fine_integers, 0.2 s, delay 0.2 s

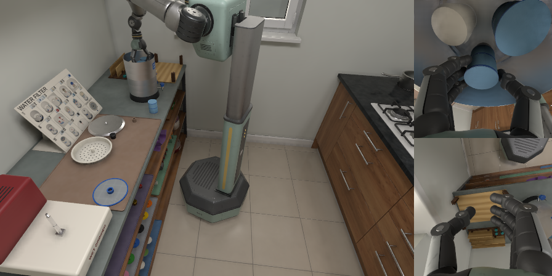R 438 -404 1221, 0 -1 -100, -28 96 -1, 25, tips 0 -23 145, 23 21 147, 0 21 146, -23 20 146. L 547 24 1090, -13 13 -98, -60 -80 -2, 48, tips 0 31 145, 23 -27 146, 0 -35 147, -23 -28 146. Base. Camera -426 1136 1723, 31 -69 -66, -90 -44 3
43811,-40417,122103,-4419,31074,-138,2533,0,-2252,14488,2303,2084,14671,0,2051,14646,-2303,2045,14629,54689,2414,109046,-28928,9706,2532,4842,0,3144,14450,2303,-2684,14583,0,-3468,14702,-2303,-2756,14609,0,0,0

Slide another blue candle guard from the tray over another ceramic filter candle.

43750,-40391,122138,-4421,31072,-141,2527,0,-2227,14499,2303,2059,14658,0,2058,14632,-2303,2077,14639,54630,2399,108064,-28942,9715,2484,3311,0,1900,14148,2303,-2316,14570,0,-1978,14409,-2303,-2338,14512,7,-13,-5
